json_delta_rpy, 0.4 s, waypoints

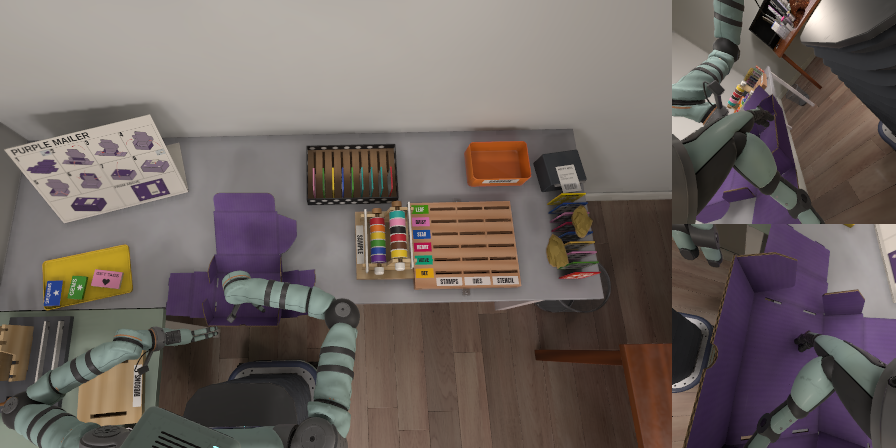R 422 -13 837, -31 -41 -86, 52 68 -52, 81, tips 13 -31 89, 18 111 88, 4 108 91. L 322 146 871, 14 -14 -98, -13 98 -16, 81, tips 13 31 89, 18 -110 89, 3 -110 91. Base. Camera 276 -281 2206, 27 0 -96, -2 -100 -1

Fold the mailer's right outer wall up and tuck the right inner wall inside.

{"right": {"position": {"x": -0.8, "y": -2.0, "z": -5.5}, "rotation": {"roll": -1.4, "pitch": 1.5, "yaw": 0.1}, "thumb": {"thumb_x": 0.1, "thumb_y": -0.1, "thumb_z": -0.1}, "index": {"index_x": -0.1, "index_y": -0.3, "index_z": 1.1}, "middle": {"middle_x": 0.1, "middle_y": 12.2, "middle_z": -3.8}}, "left": {"position": {"x": 0.9, "y": 0.3, "z": -0.3}, "rotation": {"roll": -0.1, "pitch": 0.0, "yaw": 0.0}, "thumb": {"thumb_x": -0.2, "thumb_y": -0.3, "thumb_z": 0.3}, "index": {"index_x": -0.1, "index_y": -0.5, "index_z": 0.1}, "middle": {"middle_x": 0.0, "middle_y": 0.5, "middle_z": 0.1}}}
